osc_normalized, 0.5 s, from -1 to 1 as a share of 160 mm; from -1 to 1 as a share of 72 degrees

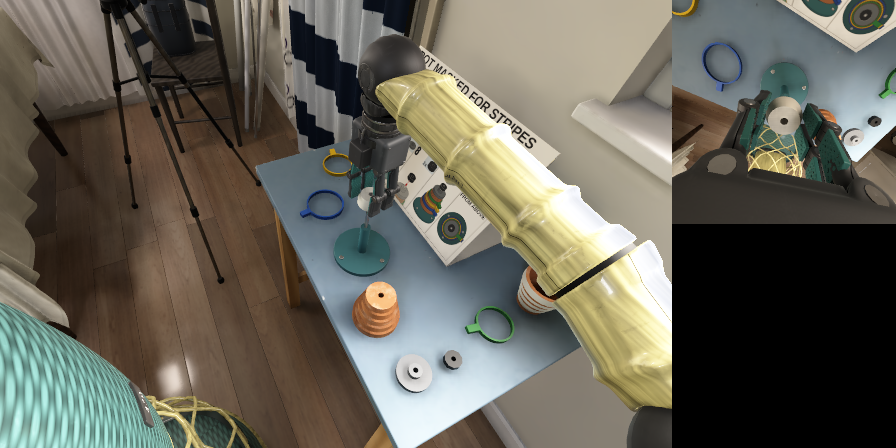R 654 78 942, -1 -1 -100, -3 -100 1, 44. Camera 314 -225 1413, 41 47 -78, 79 -61 4

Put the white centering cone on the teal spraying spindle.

[-0.002, -0.018, -0.034, 0.000, 0.000, 0.000, 0.39]
